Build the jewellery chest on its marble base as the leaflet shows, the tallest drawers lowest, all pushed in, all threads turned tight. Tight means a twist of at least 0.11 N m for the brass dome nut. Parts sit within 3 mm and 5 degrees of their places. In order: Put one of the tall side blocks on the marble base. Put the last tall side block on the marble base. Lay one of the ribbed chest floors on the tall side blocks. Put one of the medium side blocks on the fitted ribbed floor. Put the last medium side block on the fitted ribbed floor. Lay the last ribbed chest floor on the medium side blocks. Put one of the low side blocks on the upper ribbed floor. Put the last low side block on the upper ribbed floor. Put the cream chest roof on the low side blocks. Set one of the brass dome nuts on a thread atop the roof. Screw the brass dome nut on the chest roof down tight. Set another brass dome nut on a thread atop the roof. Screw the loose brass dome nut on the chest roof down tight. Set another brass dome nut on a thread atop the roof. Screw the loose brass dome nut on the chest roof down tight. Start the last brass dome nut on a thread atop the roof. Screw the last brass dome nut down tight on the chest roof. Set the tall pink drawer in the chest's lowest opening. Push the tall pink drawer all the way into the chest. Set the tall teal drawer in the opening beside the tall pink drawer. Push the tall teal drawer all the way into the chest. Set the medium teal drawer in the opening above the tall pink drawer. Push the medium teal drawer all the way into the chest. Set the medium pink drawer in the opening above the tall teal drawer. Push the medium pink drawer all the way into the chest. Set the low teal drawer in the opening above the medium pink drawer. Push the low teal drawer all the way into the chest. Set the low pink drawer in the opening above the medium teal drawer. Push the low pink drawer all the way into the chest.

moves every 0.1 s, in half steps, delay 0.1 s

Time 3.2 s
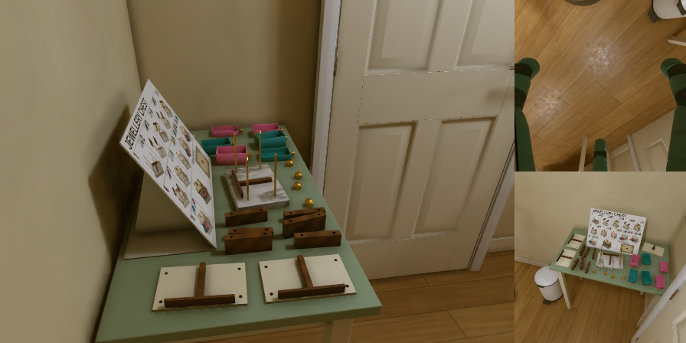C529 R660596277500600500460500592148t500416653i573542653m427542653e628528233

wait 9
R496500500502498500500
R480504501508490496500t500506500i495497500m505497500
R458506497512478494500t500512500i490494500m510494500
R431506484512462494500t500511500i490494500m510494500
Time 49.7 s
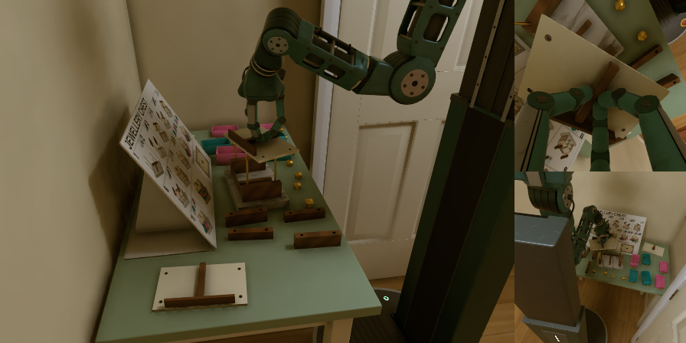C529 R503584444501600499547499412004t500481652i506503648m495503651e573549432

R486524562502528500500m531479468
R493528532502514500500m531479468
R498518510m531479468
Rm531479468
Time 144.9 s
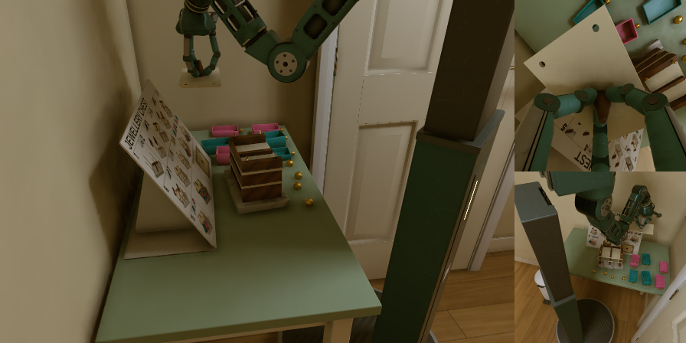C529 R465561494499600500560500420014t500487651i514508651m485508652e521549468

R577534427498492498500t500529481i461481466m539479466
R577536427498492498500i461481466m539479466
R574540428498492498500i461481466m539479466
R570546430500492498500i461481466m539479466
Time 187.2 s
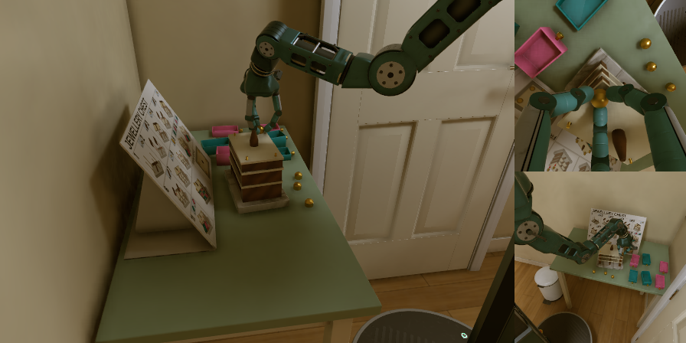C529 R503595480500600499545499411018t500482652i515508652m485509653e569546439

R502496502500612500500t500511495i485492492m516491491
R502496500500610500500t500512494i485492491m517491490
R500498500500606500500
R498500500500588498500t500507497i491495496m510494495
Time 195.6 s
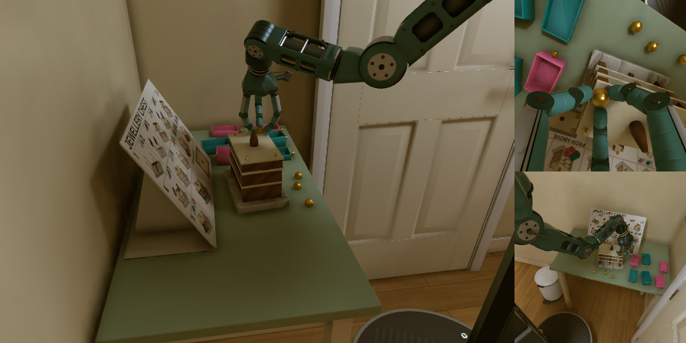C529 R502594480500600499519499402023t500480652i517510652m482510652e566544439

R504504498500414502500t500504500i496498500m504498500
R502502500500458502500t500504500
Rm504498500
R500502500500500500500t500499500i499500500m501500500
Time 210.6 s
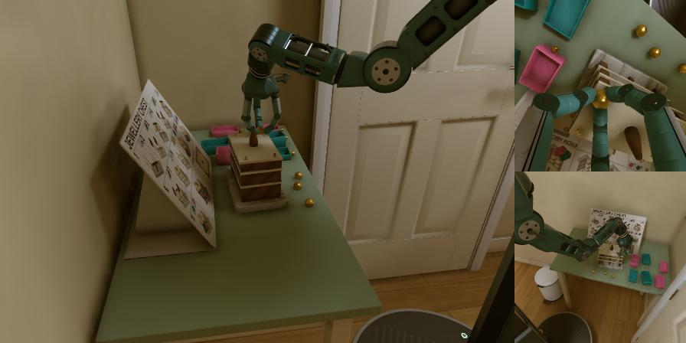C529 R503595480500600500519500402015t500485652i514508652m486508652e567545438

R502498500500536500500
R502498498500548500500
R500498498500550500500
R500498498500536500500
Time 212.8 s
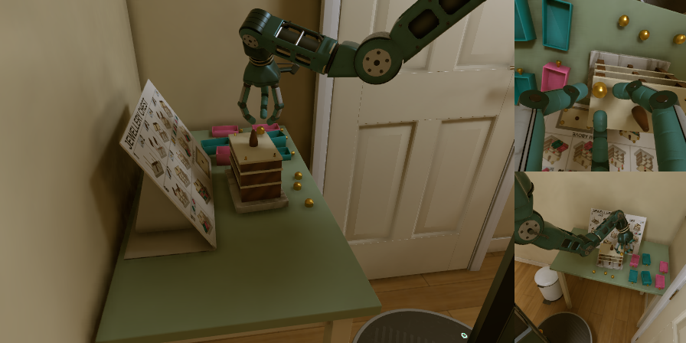C529 R505586480500600500487500401035t500474653i522513652m478513652e563541439

R574524499498456498500
R578560495498452498500
R572574490500456500500
R558582488500464500500
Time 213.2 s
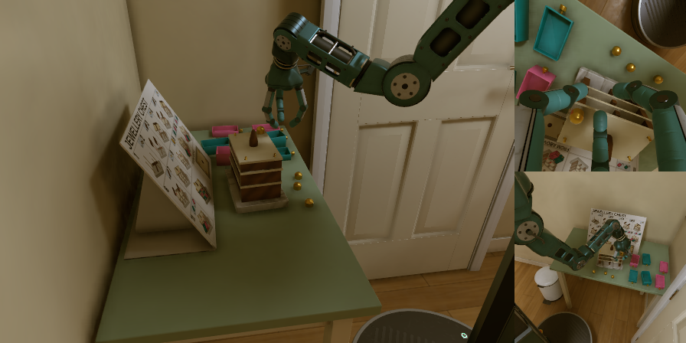C529 R520592479500600499518499402035t500474653i522513652m477513652e578552437

R546588488500470500500
R532590489500478500500
R522584491500486500500
R512566494500492500500
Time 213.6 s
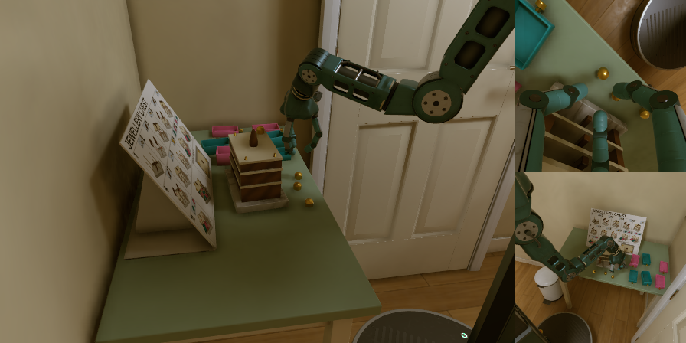C529 R529611477501600499538499407035t500474653i522513652m477513652e593559431

R504546498
R500524500
R500508500
hold
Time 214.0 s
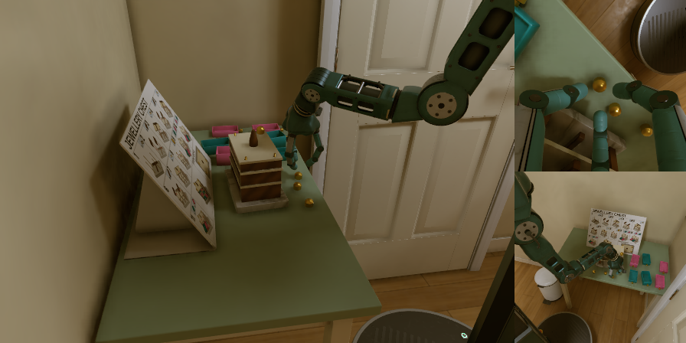C529 R530619476501600499540499408035t500474653i522513652m477513652e595560430

hold
R500522500
R500544500
R500548500
R500538500
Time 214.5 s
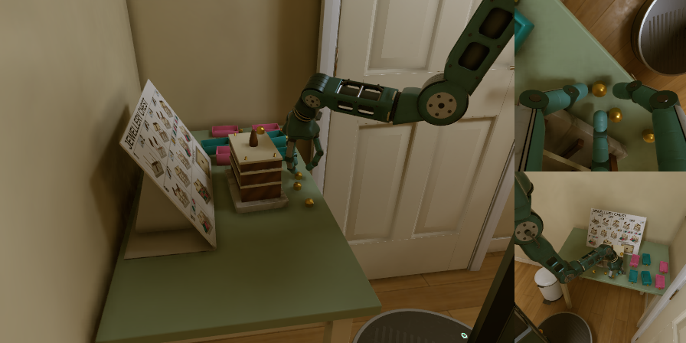C529 R530624476501600499540499408035t500474653i522513652m477513652e595560430

R500524500
hold
hold
R500500498t500502500i498499500m502499500
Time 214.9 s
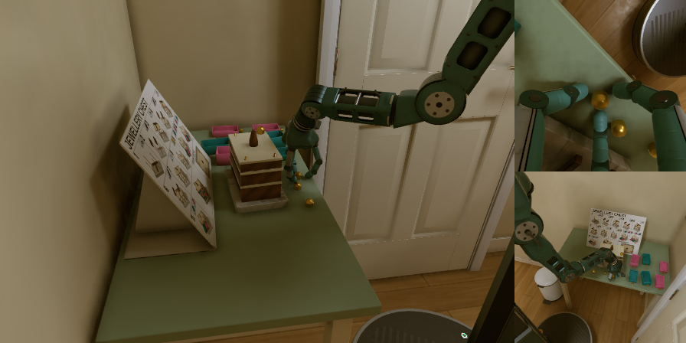C529 R530629476500600500540499408035t500474652i522513652m477513652e594560431

Rt500505500i496498500m504498500
hold
Rt500505500i496498500m504498500
Rt500505500i496498500m504498500
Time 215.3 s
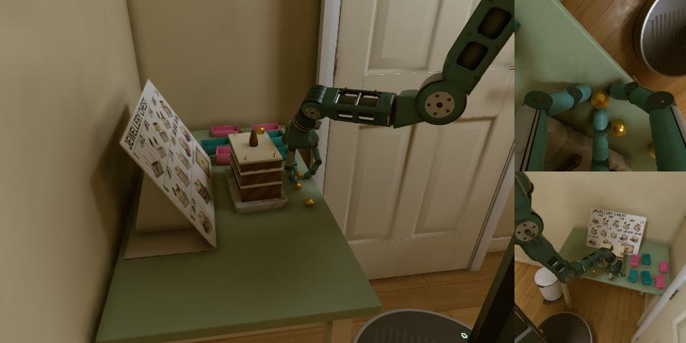C529 R530629476500600500540499408027t500479652i519511652m481511652e594560431

Rt500505500i496498500m504498500
Rt500505500i496498500m504498500
Rt500505500i496498500m504498500
Rt500502499i497498499m503498499
Rt500507496i491495495m509495495
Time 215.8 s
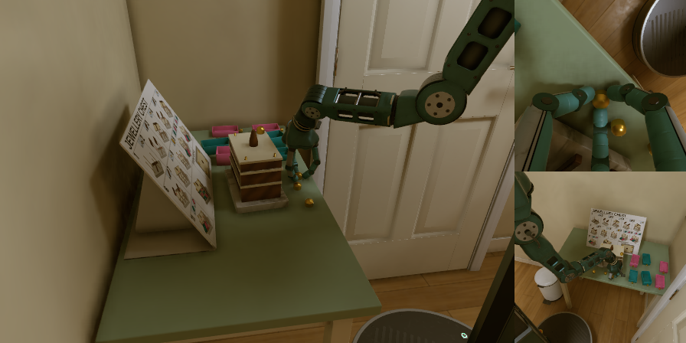C529 R530629476500600500540500408019t500484653i516509653m484509653e594560431

Rt500511494i485491491m515491491
Rt500513493i484491490m516491490
R500496500m515491491
R500484500
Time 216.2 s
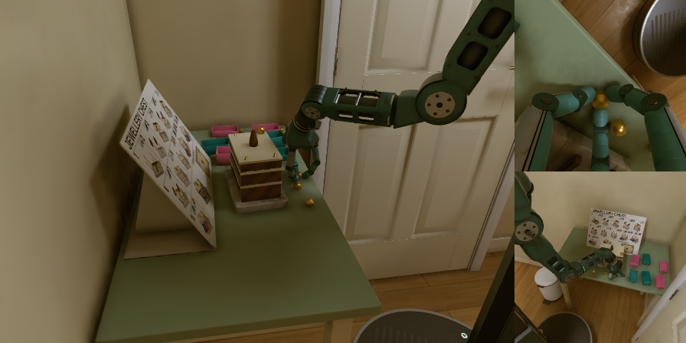C529 R530629476501600499540499408016t500485652i514508652m485508652e594560431

R500470500i485492492
R500466500
R500472500
R500484500
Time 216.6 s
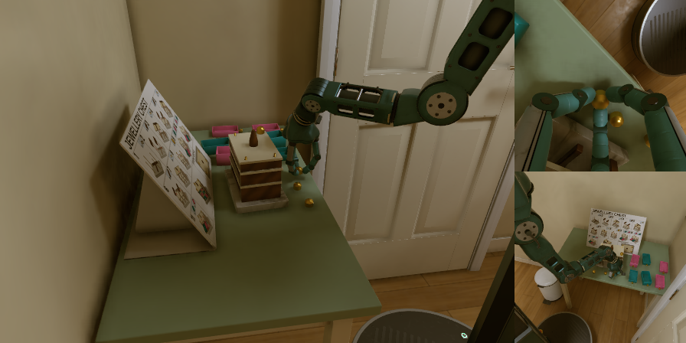C529 R530624476500600500540499408016t500485652i514508652m485508652e595560430

hold
R500498500
hold
R498496500
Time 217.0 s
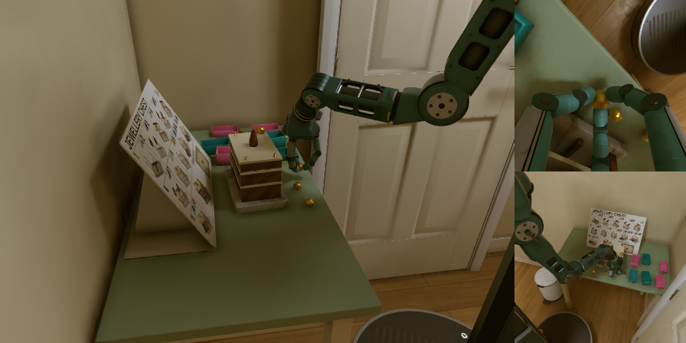C529 R530622476501600500540499408016t500485652i514508652m485508652e595560430

R496476498500498502500
R492452492500494502500
R489430474500484500500
R488420456500474498500
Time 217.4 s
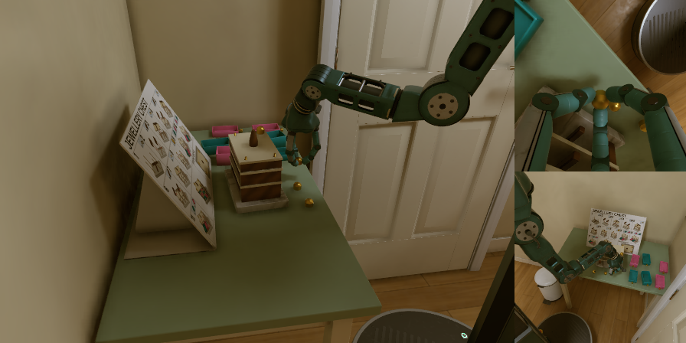C529 R529615475500600500542500409016t500485652i514508652m485508652e596560430

R496420436500466500500
R503426424500460500500
R487432424500456500500
R458438435498456500500
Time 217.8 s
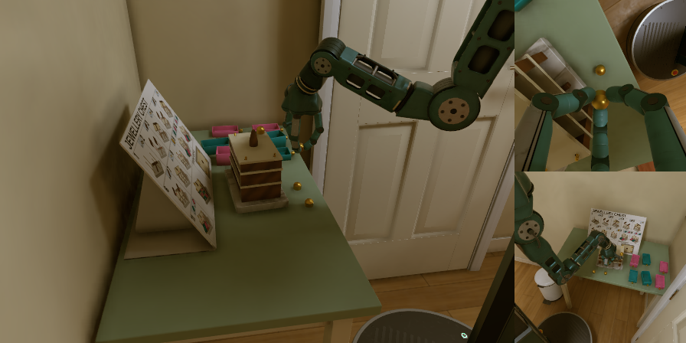C529 R528598461500600500565501424016t500485652i514508652m485508652e598561426

R428450450498460498500
R409460463498466498500
R401466467500470500500
R401474463500472502500
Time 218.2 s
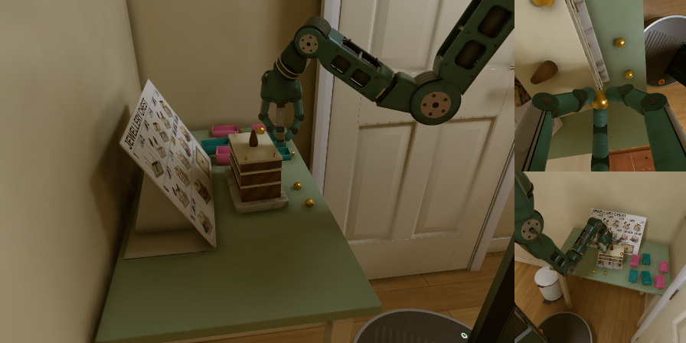C529 R512588450501600500583499445016t500485652i514508652m485508652e587558426

R413490457498474502500
R431508456498476502500
R459526469500484502500
R482534485500492502500
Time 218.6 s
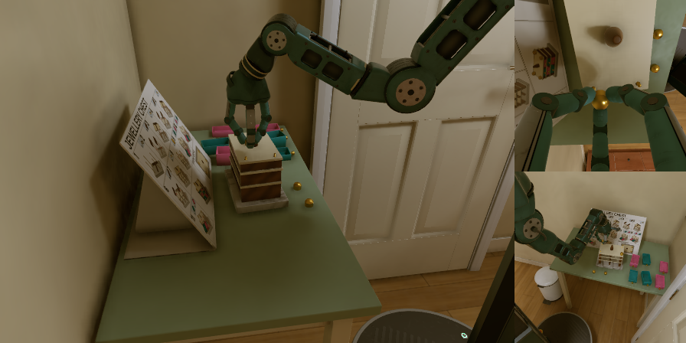C529 R495588442500600500592500461016t500485652i514508652m485508652e574552426

R498524498
hold
hold
hold
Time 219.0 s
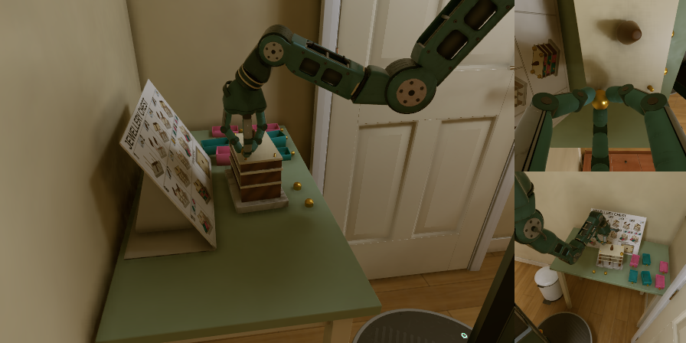C529 R494592441500600500593500463016t500485652i514508652m485508652e573552425

hold
R498502500
R498506500
R500506500
R500506500
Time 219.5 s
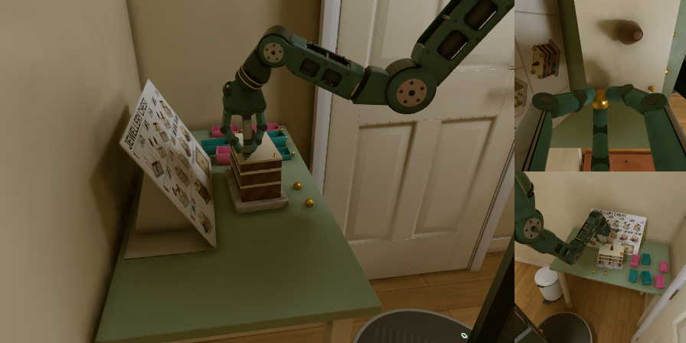C529 R494592441500600500593500463016t500485652i514508652m485508652e574552425

R500508500
R500510500
R500510500i486491491m514491492
R500508500
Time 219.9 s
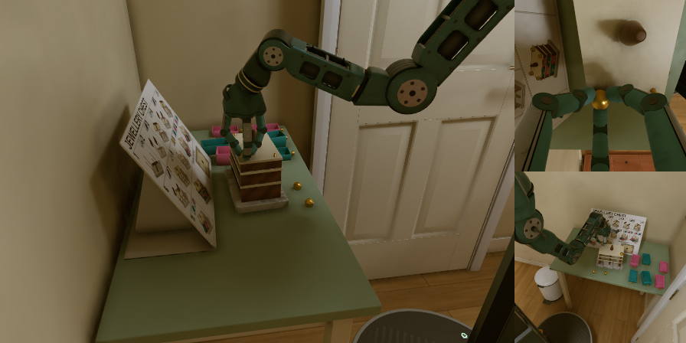C529 R494594441500600500593500463016t500485652i514508652m485508652e574552425

R500504500
hold
hold
R498500502500546498500
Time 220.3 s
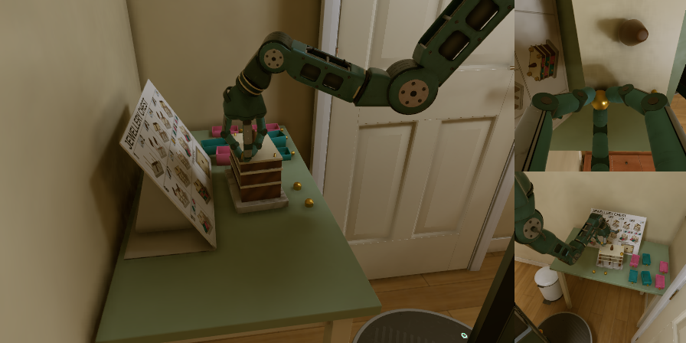C529 R494595441500600500593500463016t500485652i514508651m485508652e574552425

R496496504500592498500
R496496504502612500500i486491492m514490492
R498496504502612500500i486491492m514490492
R500496504502612500500i486491492m514490492
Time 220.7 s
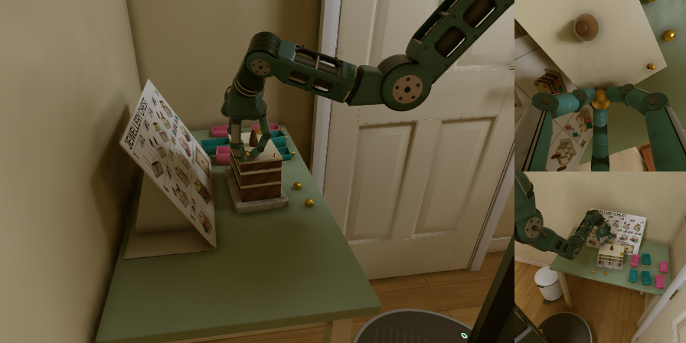C529 R494595441500600499553499415016t500485652i514508651m485508652e569549423

R500496504502612500500i486491492m514490492
R500498502502612500500i486491492m514490492
R498498500500606498500t500509496i489493494m511493494
R500498500500568498500t500503498i496497498m504498498
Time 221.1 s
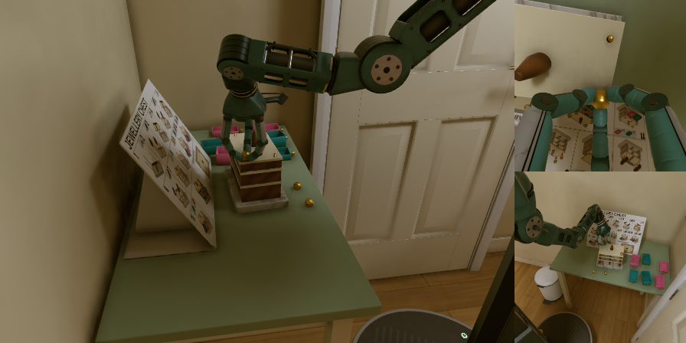C529 R494595441499600500475500403016t500485652i514508651m486508652e558540421

R500498500500518498500t500499500i501500500m499500500
R500496502500458500500t500499500m499501500
R500496504500412500500t500499500i501501500m498501500
R502496504500392500500t500498500i501501500m498501500
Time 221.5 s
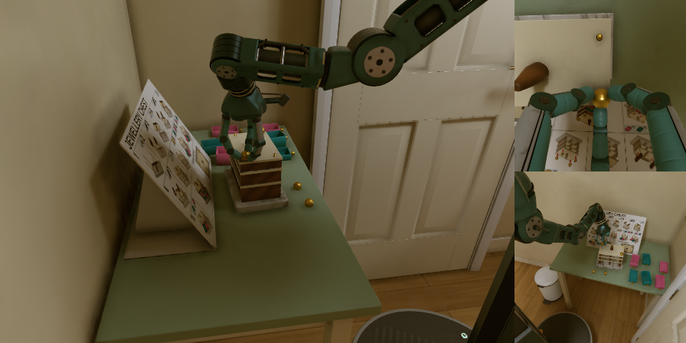C529 R494594441500600500468500405020t500483652i517510652m484509652e554537422

R500498502500388500500i501501499m498501500
R498500500500388500500
R498502500500388500500
R500504500500388500500t500499500
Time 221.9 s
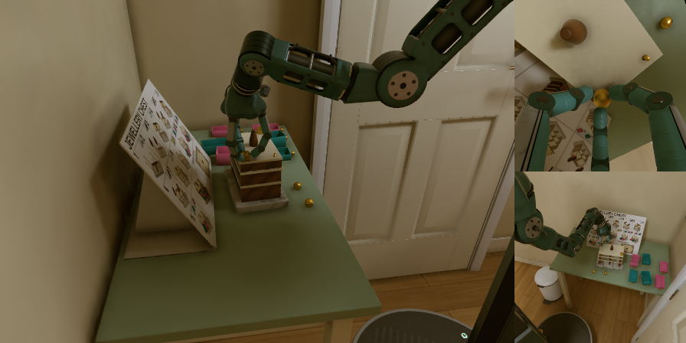C529 R493594441501600500556499417024t500481652i518510651m482510652e566547422

R504504498500396502500t500502500i500500501m501499500
R504502498500434502500t500504500i498499501m503498500
Rt500504500m503498501
Rt500504500i496498500m503498500
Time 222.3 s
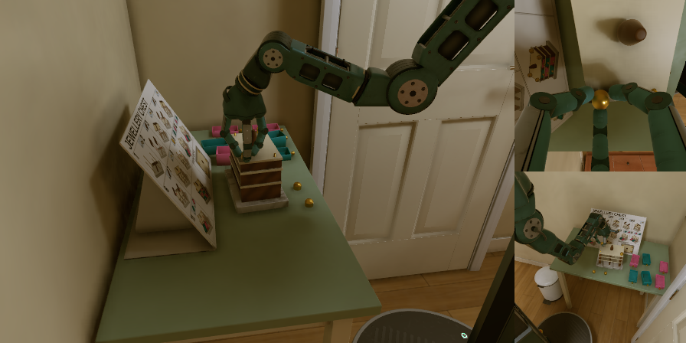C529 R494594441500600500593500463021t500483652i518510652m483510652e574552425

R500502500500508500500t500499500i496498500m499500500
R500500502500546500500i498499500
R498498504500588498500t500505498i494497497m507496497
R496498502500608500500t500511496i490494494m513492494
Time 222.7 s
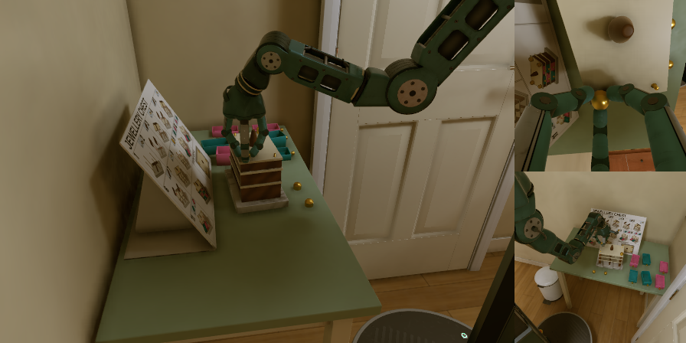C529 R494594441500600500583500444020t500483653i515509653m483510653e573551424

R498498500500612500500t500514493i485491490m519489490
R500498500500612500500t500512494
R502498500502612500500i485491491
R500498498502612500500m517491491
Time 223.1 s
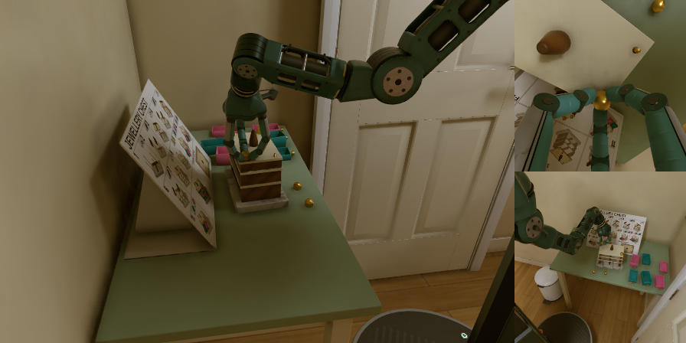C529 R494595441500600499515499401015t500486652i514508652m485509652e564545422

R498498496500604498500t500508496i488493494m513493493
R498498498500568498500t500503499i496498498m504498498
R498498498500520500500t500499500i501500500m499500500
R498496500498458500500m499501500
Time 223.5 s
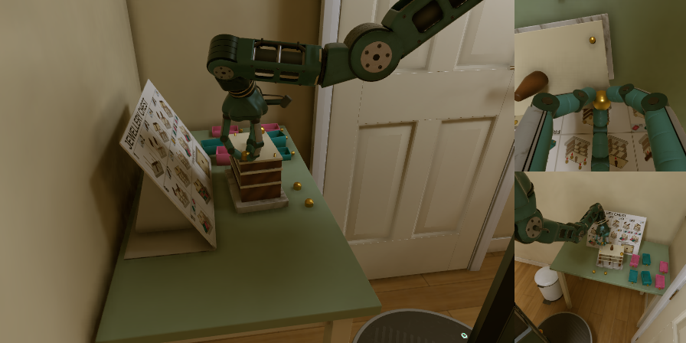C529 R494595441500600501457501410017t500485652i515509652m485509652e553535422

R498496502498410500500t500499500i501501500m498501500
R500498502498390500500t500498499i501501499m498501500
R500498502500388500500t500497499i501501499m498501500
R498500500500388500500
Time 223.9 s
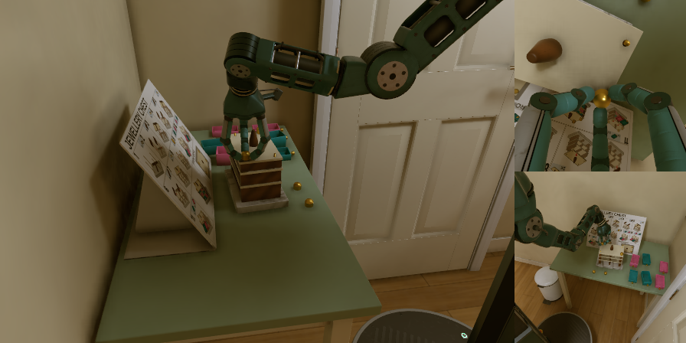C529 R494594441500600499518499402022t500483652i518510652m483510652e561543421

R498502500500388500500t500499500
R502504498500388500500
R504504498500396502500t500500501i499499501m502499500
R504502500500434502500t500503501i497498501m504498500
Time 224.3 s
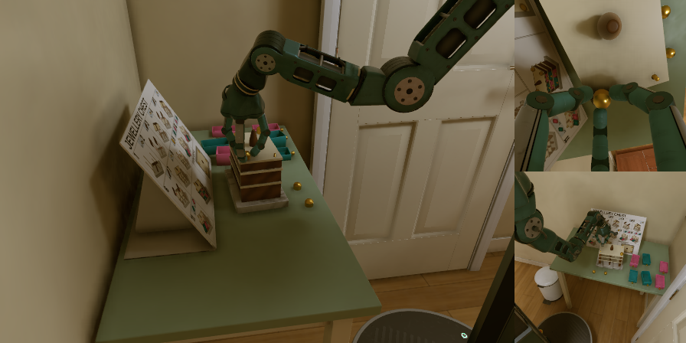C529 R494594441501600500584499446024t500481651i518511652m482511652e571550424

hold
R500502500t500504500i496497500m504497500
R500502500500510500500t500500499i495497500m500500499
R498500502500546500500t500501499i498499499m502499499
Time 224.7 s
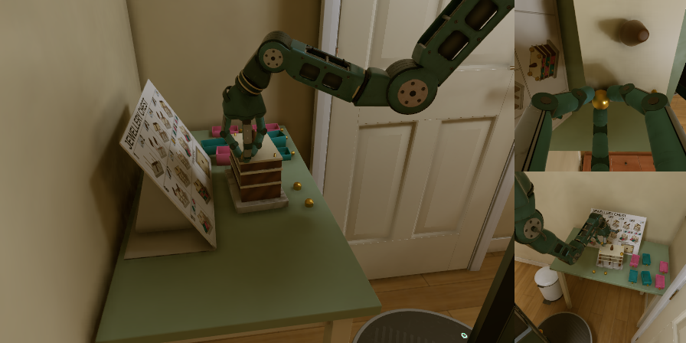C529 R494595441500600500593500463019t500483653i515509653m484509653e574552425

R498498502500586498500t500506498i493496496m508495496
R498498502500608500500t500511496i488493492m514492493
R498498502500612500500t500513494i484491490m518490490
R500496500502614500500
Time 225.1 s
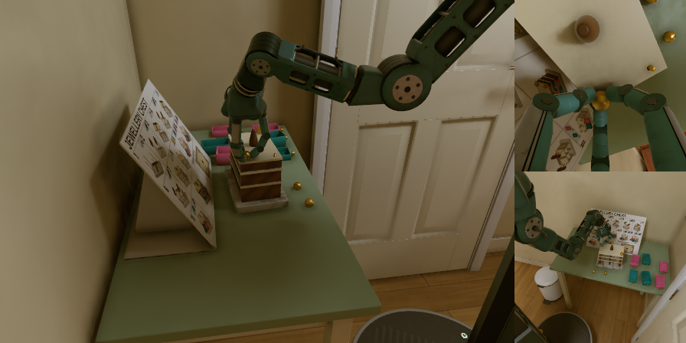C529 R494595441500600499554499416016t500486652i514508652m485509652e569549423

R500496500502612500500
R498498498502612500500
R496498498500606500500t500508496i488493494m513493493
R496498498500568498500t500503499i496498498m505497498
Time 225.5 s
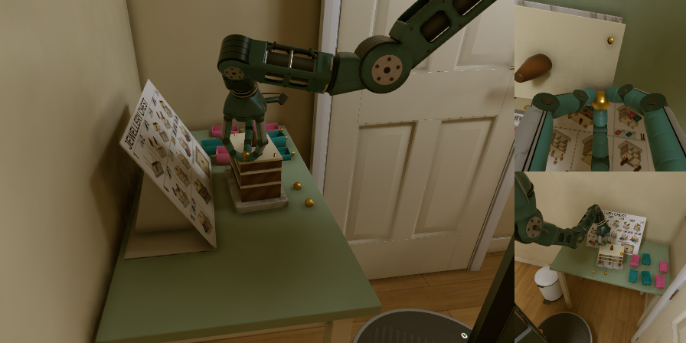C529 R494595441500600500475500403015t500486652i514508652m485509652e558540421

R496498500500518498500t500499500i501500500m499500500
R496496502500458500500t500499500m499501500
R498496502500412500500t500498500i501501500m498501500
R500496502500392500500t500498499i501500499m497501500
